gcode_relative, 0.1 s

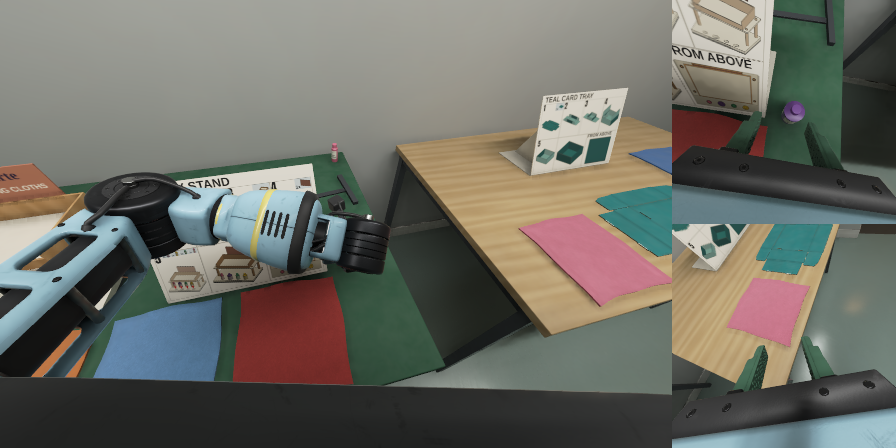R 350 -622 1039, 49 -51 -70, -72 -70 0, 48. L 473 -7 941, 57 12 -81, 20 -98 -1, 61. Base. Camera 161 2 1372, 67 1 -74, 2 -100 0

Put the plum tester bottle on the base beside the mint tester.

T2 G91 G1 X4.7 Y-5.3 Z-10.4
